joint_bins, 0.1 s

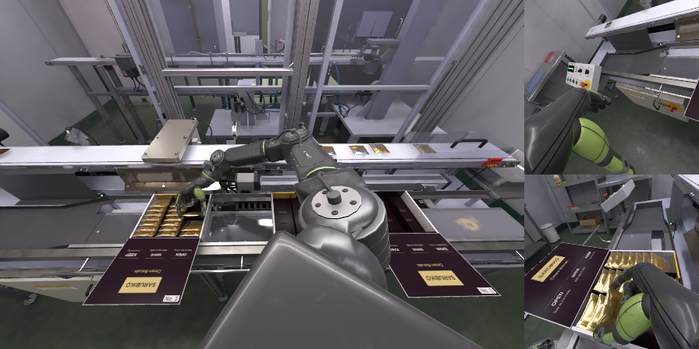R joints 62 56 -87 76 145 -50 -33, 471 -208 79, -41 61 -68, 83 56 -1, 46, tips 15 3 124, 15 85 125, 6 44 69, -10 41 61, -22 40 55. L joints 83 59 -51 120 72 -100 52, 450 253 360, 0 0 -100, -100 0 0, 96, tips 15 12 123, 21 -106 124, 4 -106 125, -13 -107 122, -28 -104 102. Torso joints 388. Base. Head -56 45. Camera 68 -68 624, 39 -59 -71, -83 -56 0

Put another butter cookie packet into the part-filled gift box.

126 127 129 126 128 128 126 83 128 128 128 128 128 128 128 128 128 128 128 128 128 128 128 128 128 128 128 128 128 128 255 128 128 128 128 128 128 128 128 128 128 128 128 128 128 128 128 128 128 128 128 128
